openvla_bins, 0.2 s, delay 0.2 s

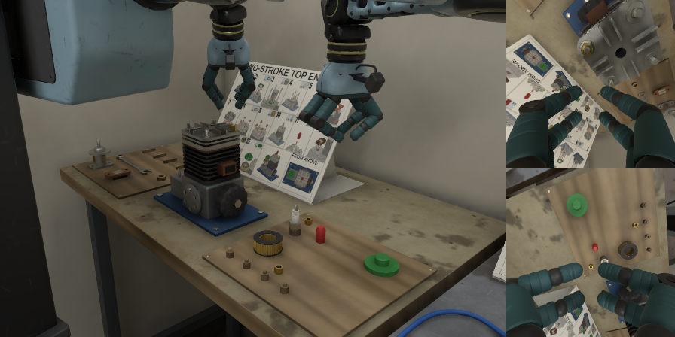R 144 -43 753, 0 94 35, -93 13 -36, 14, tips 19 -15 109, 19 15 109, -19 15 109, -19 -15 109. L -50 -145 942, -2 81 59, -100 3 -7, 22, tips 19 19 130, 19 -19 131, -19 -19 131, -19 19 131. Base. Camera 412, 0 -94 -34

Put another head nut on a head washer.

128 128 128 128 128 128 33 128 128 128 128 128 128 128 128 128 128 128 128 125 129 137 127 75 105 50 128 128 128 128 128 128 128 128 128 128 128 128 128 128 128
